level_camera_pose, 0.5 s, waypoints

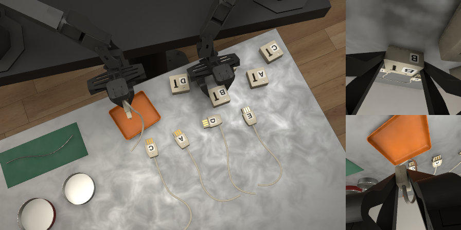R -153 983 304, 16 85 -50, 95 0 32, 15. L 108 1076 371, 19 82 -54, 94 0 33, 54. Camera 1096, -2 96 27, 100 2 0
R462746326516585450595500532015 L527769343519582446594500533054

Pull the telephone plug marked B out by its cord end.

R461755327518582445593504536010 L527769342518582446595500532049
